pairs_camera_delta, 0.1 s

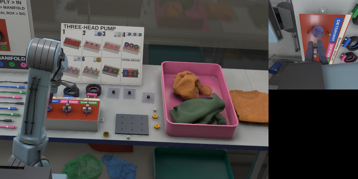R -363 44 1616, -25 80 55, -22 -60 77, 11. Camera 1177, 5 -79 -61

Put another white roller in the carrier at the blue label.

position x=-26 y=+7 z=+6 rotation rx=+0.3 ry=-1.4 rz=-0.6 grip=-11
